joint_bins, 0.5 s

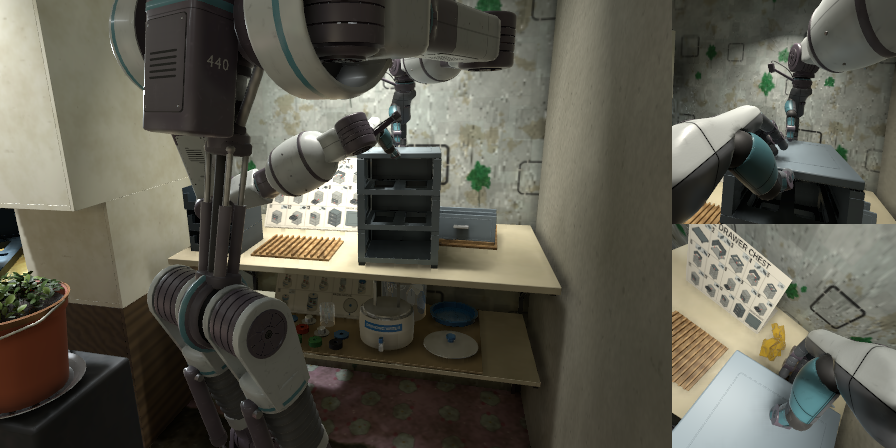R joints 99 6 -90 65 83 -80 30, 750 154 1100, -39 -22 -90, 78 43 -45, 46, tips 21 20 153, 30 86 153, 6 86 152. L joints 37 28 -56 132 -40 -101 104, 596 71 1102, 79 -11 -60, -48 -73 -49, 38, tips 22 -38 151, 30 -96 155, 6 -97 155. Torso joints 554. Base. Camera -523 -640 1253, 74 62 -27, 63 -77 -3

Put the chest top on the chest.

128 128 128 128 128 128 128 119 128 128 128 128 135 129 128 135 130 128 128 128 128 128 128 128 108 128 141 130 128 128 128 128 128 128 128 128 128 128
